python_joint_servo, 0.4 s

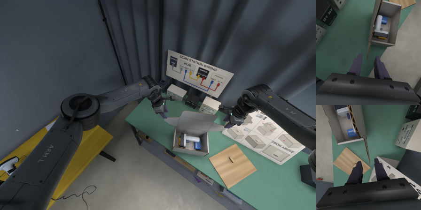R joints 89 32 -114 56 -70 13 -154, 609 -352 272, 0 0 -100, 100 -1 0, 36. L joints 84 10 -108 52 -56 23 -132, 615 29 267, -1 -37 -93, -100 2 1, 36. Torso joints 671. Base. Camera 230 12 942, 55 9 -83, 17 -99 0
right.servo_j([1.560, 0.566, -1.989, 0.972, -1.213, 0.228, -2.682])
right.gripper.move(0.036)
left.servo_j([1.471, 0.170, -1.881, 0.914, -0.973, 0.393, -2.309])
left.gripper.move(0.036)
torso.move(0.671)
base.move(0.000, 0.000, 0.000)

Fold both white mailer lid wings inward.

right.servo_j([1.495, 0.533, -2.003, 0.902, -1.156, 0.234, -2.699])
left.servo_j([1.417, 0.115, -1.906, 0.834, -0.928, 0.392, -2.313])
